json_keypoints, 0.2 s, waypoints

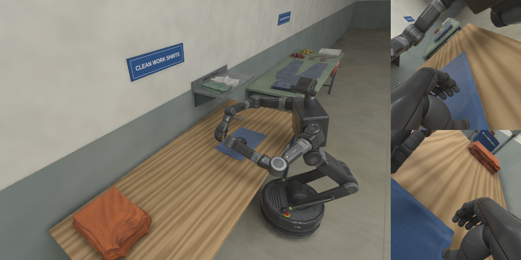R 625 46 80, 8 7 -99, 45 89 10, 50, tips 15 14 125, 21 79 125, 4 79 125, -13 80 122, -28 82 109. L 478 170 85, -11 -29 -95, 44 84 -31, 50, tips 15 -14 124, 21 -79 125, 4 -80 125, -13 -80 122, -28 -82 109. Base. Camera 548 1456 1045, 17 -83 -53, -98 -17 -5
{"right": {"points": [616.1, 37.3, 199.5, 609.5, 14.9, 76.7, 641.2, 76.7, 83.6], "thumb": [15.3, 14.4, 124.5], "index": [20.9, 79.2, 125.4], "middle": [4.2, 79.1, 125.4], "ring": [-12.8, 80.1, 121.8], "little": [-27.8, 81.5, 108.9]}, "left": {"points": [491.1, 205.2, 199.1, 493.5, 200.2, 74.2, 462.6, 140.8, 95.8], "thumb": [15.1, -14.0, 124.0], "index": [21.0, -79.0, 125.5], "middle": [3.9, -79.6, 125.5], "ring": [-12.6, -79.7, 121.9], "little": [-27.7, -81.8, 109.3]}, "base": [0.0, 0.0, 0.000]}

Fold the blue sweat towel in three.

{"right": {"points": [598.4, 17.8, 203.3, 591.0, -5.7, 80.8, 622.9, 56.4, 87.0], "thumb": [15.1, 14.4, 124.5], "middle": [4.3, 79.1, 125.4], "ring": [-13.0, 80.0, 121.1], "little": [-28.0, 81.8, 109.3]}, "left": {"points": [472.6, 168.7, 202.4, 478.1, 169.1, 77.5, 446.8, 109.0, 95.6], "thumb": [15.1, -14.1, 124.0], "index": [21.0, -78.2, 125.4], "middle": [3.9, -79.4, 124.8], "ring": [-12.6, -79.8, 121.9], "little": [-27.7, -81.9, 109.2]}, "base": [-0.1, 0.0, 0.000]}
